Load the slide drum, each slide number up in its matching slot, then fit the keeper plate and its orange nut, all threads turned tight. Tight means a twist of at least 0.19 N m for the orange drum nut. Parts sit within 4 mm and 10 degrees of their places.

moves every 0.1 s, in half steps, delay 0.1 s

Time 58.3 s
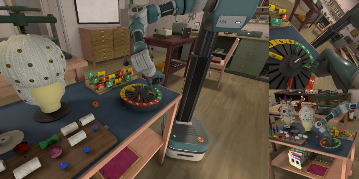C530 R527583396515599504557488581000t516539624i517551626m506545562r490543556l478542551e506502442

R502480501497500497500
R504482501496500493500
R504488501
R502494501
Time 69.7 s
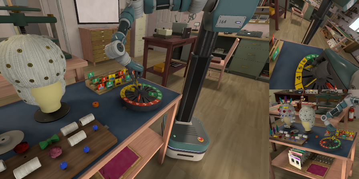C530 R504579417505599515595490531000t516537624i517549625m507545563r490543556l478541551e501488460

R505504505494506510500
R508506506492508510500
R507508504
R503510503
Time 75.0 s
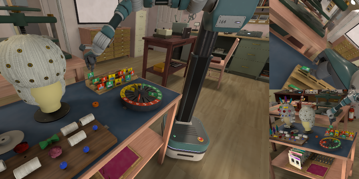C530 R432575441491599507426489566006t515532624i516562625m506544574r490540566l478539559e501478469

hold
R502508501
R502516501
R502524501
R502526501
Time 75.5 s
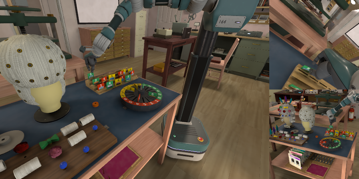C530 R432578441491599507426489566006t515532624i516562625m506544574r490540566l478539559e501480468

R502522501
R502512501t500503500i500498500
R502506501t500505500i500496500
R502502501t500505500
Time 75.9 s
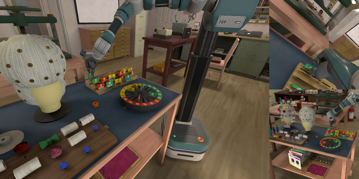C530 R432582441491599507426489566003t515534624i516560625m506544574r490540566l478539559e501483467

Rt500505500i500496500
Rt500505500i501496500
Rt500505500i501496500
Rt500505500i501496500
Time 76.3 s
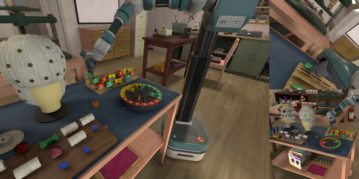C530 R432582441491599507426489566000t515539625i516556625m506544574r490540566l478539559e501483466

Rt500501500
Rt500505498i500496498
Rt501509496i501492496m500500497r500500497l501500498
Rt501513495i501490495
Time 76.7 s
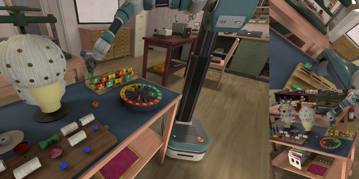C530 R432582441491599507426489566000t515541624i516555625m506544574r490540565l479539559e501483467

Rt501511496i502490496m500500497r500500497l501500497
Rm500500497r500500497
Rm500500497r500500497l500500498
Rm500500497r500500497l500500498
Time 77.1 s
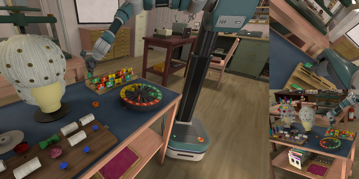C530 R432582441491599507426489566000t515541624i517554625m506544569r490540562l479539556e501483467

R502488501
R504476501m500500497r500500497l500501498
R514462496499502498500
R529452490499508498500
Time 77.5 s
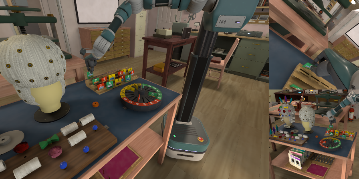C530 R433578441492599507426489567000t515541624i517554625m506544566r490540558l479540553e501480468

R558448476500518500500m500500497r500501498l500501498
R587450463501526498500
R606458456503532497500
R612466454503534497500m500501499r499501499l500501499
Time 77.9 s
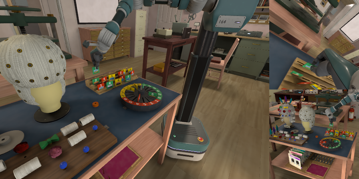C530 R449567434494599509439489578000t515541624i517554625m506544564r491541557l478541551e501476471

R613474452503536495500
R615476451503536495500
R617480451503536495500r500502500
R617484451503536495500
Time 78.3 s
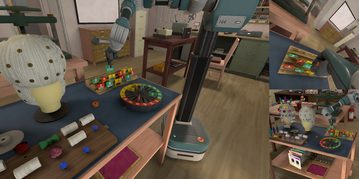C530 R473562424499599512461489591000t515541624i517554625m506545563r490542556l478542551e501480466

R618488452503538495500
R620492452501538496500e498528455
R620498452500538494500
R619500450500536494500
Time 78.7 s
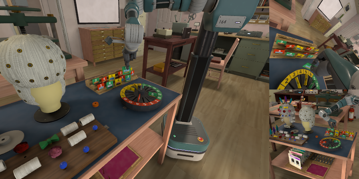C530 R498560414505599512486489598000t515541624i517554625m506545563r490543556l478542551e501486458

R620510452502536493500
R616518453500536494500
R605532458501534496500
R586548467499528496500
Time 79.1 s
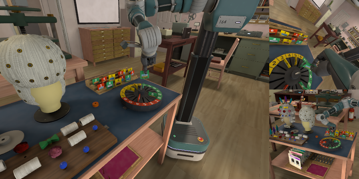C530 R522564404511599511510488599000t515541624i517554625m506545563r490543556l478542551e503494447

R556562479499518496500
R527566493t502511496
R508554500
R504536501
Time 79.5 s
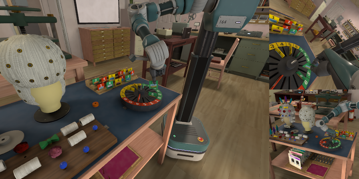C530 R529577401513599510518488598000t515542624i517554625m506545563r490543556l478542551e505501442

R502516501
R502504501
hold
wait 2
R502500499
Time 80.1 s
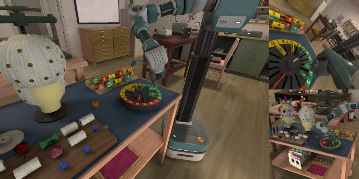C530 R529579401513599510518488598000t515542624i517554625m506545563r490543556l478542551e506502442

R501504498498500501500
R501508498496498499500
R502510499496498499500
R500510500
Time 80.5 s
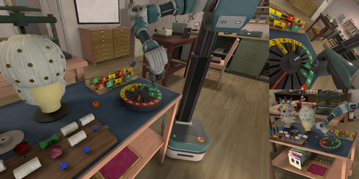C530 R529581400514599508517490598000t515542624i517554625m506545563r490543556l478542551e506502442

R501510502
R501510502501500502500
R502510501499500504500
R504510501500500508500
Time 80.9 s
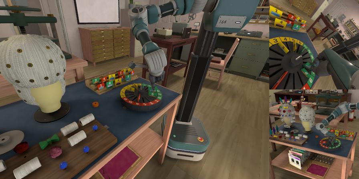C530 R528583400512599508517490598000t515542624i517554625m506545563r490543556l478542551e506503441

R507508502501500510500
R509508502500500508500
R509510502500500508500
R508510500501500510500
